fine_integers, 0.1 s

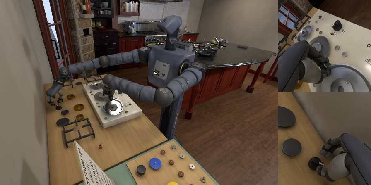R 728 -390 52, 0 0 -100, 96 28 0, 27, tips 15 26 124, 24 68 125, 6 67 125, -10 40 66, -21 39 60. L 448 -137 107, -2 -4 -100, 45 89 -5, 0, tips 15 -39 124, 23 -52 125, 5 -51 126, -10 -43 56, -22 -42 50. Base. Camera 885 586 645, -60 -62 -50, -74 67 5
72841,-39007,5169,18794,25171,11,2651,1485,2590,12422,2361,6756,12534,638,6725,12509,-967,4027,6588,-2124,3889,5980,44756,-13731,10746,-7270,-30461,744,0,1513,-3883,12405,2290,-5162,12517,548,-5109,12553,-1000,-4320,5575,-2186,-4198,5044,0,0,0

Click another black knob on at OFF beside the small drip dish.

72788,-39019,5081,18791,25172,7,2631,1525,2605,12387,2361,6774,12538,634,6724,12551,-971,4059,6587,-2054,3883,5930,44784,-13761,10727,-7241,-30464,746,1,1728,-5496,11801,2145,-4454,12240,538,-4438,12173,-1033,-4261,5600,-2146,-4199,5035,0,0,0
